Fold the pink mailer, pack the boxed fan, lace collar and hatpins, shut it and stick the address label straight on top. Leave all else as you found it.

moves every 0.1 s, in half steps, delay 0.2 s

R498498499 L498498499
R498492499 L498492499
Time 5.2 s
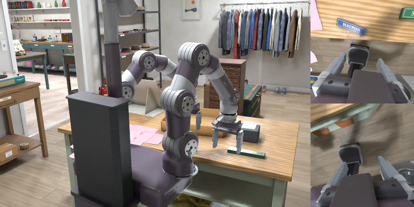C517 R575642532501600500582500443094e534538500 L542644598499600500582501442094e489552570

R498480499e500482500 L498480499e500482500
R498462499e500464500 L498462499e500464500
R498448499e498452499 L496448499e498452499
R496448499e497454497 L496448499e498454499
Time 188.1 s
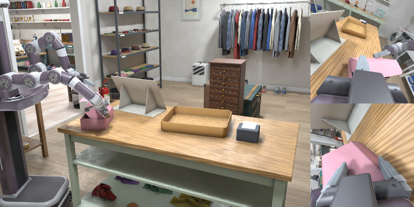C517 R416657719507557582552568448094e354588681 L389625760583535457460484410000e315541788

L484504382498520514500
L484504382498520516500
L484504384498520514500
L474518410499516510500
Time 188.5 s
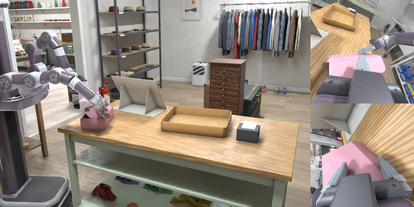C517 R416657719507557582552568448094e354588681 L386626735572543446450479416000e315539778

L462542448500510508500
L458556480
L459558497
L468554502
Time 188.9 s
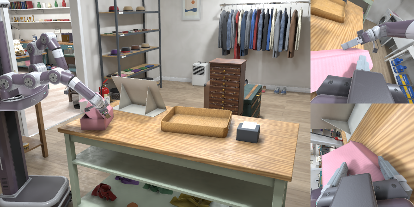C517 R416657719507557582552568448094e354588681 L381632720564548440445475420000e316541770

L483554502
L500550500
L516544500
L527540501
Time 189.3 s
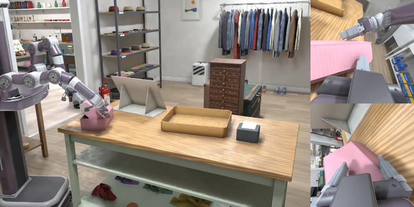C517 R415657719507557582552568448094e354588681 L376644720564548440445474421000e320549766

L531536500
L518538501
L501544502
L489548503
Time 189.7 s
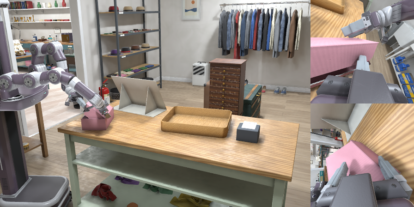C517 R416657719507558582552568448094e354588681 L381652719564548439444474421000e327557764

L482548504
L487534503
hold
hold
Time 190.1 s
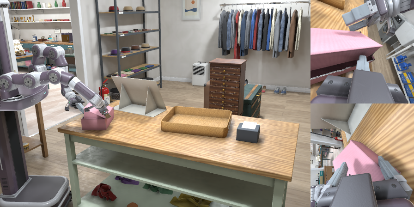C517 R416657719507557582552567448094e354588681 L379662719564548440444474421000e331565762

hold
L486486507
L471470515
L470448521502506507500
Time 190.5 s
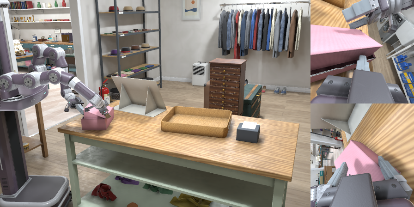C517 R416657719507557582552567448094e354588681 L378663720564548440444474421000e331567761

L479430523506514516500
L495418526508518525500
L512420526509522527500
L547446525510520525500
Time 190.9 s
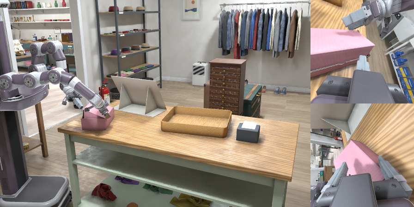C517 R416657719507557582552568448094e354588681 L373652724556554437442472424000e326556766

L581482524510518523500
L587512522509514519500
L570528519507510514500
L530538512504506507500
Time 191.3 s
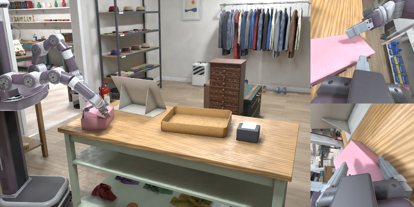C517 R415657719507558582552568448094e354588681 L385644728536567435437466430000e329544775

L492542506
L475546501
R499494498 L473552501
R509480482 L479554501
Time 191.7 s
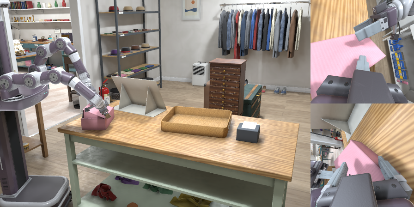C517 R416657719507557582552568448094e354588681 L390652730530570435436464432000e338550776

R520466466 L485550502
R521454454 L489540501
R514450448499500498460 L493528502
R498440439495504495460 L494514500
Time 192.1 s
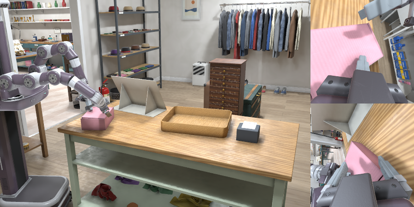C517 R418652714507558581552568448094e353589679 L386663730530570435436464432000e342558775

R483432431492508492460 L494502500
R473428424490508489460 L494474500
R469428423490508489460 L495442503
R465422430489508489482 L500420515498496501500
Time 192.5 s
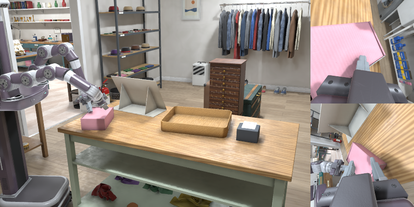C517 R418640700512560579553563443034e351581673 L386664730531570435436464432000e343560775

R461416444487510488500 L500426531493492502526
R460412471483512485500 L499452564485482500500
R459408499480514482500 L502480594479474501500
R457404522478514482500 L501498610477470502500
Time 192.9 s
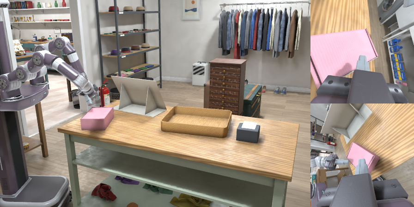C517 R411624687524565572553553434000e341560668 L386650734533568435440462430013e337550778

R457410528480512482500 L502502615477468502500
R470442519489508489500 L500502614477468502500
L503502613477468502500
L503504611476468504500
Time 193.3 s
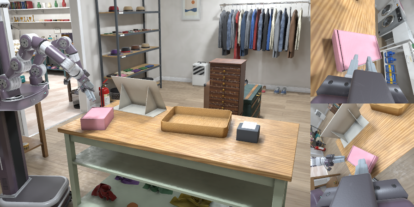C517 R402606690540569560552536423000e324537676 L387650757546558433456449426026e337550792

L503504613476466504500
R498498501 L500502614479466503500
L500502616479466501500
L500502616477468500500
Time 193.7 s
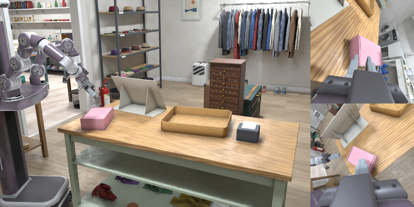C517 R402605690540570559552536423000e321535677 L387651779560548436475435428026e337555809

L500502616477468502500
L502502616477466502500
L500504616477466502500
L500502614477468502500
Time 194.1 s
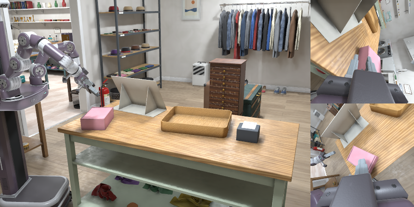C517 R402605690540570559552536423000e321535677 L388652803573539444492424436026e333561825

L500502616479468503500
L500502616479466503500
L499502618477466502500
L500502616477466502500
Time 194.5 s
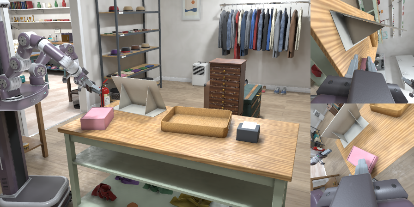C517 R402605690540570559552536423000e321535677 L388653827584533456507414449026e327567838

L497502617477466502500
L497502617479466503500
L497502617479466503500
L497502617477466502500
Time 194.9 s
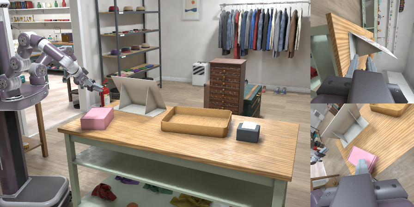C517 R402605690540570559552536423000e321535677 L389654851591528471519407468026e322572847

L495502617477466502500
L496502615479466503500
L495502611479468503500
L497500572487478501500
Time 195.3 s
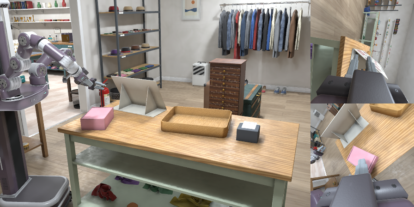C517 R402605691540570559552536423000e321535677 L388656875595527488526404488026e317578853

L497498528
hold
hold
hold
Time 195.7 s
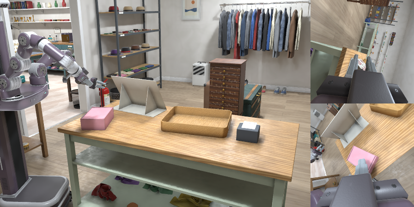C517 R402605691540570559552536423000e321535677 L388657887596528497528404499026e315582856

hold
L498496499
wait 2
L497496497
hold
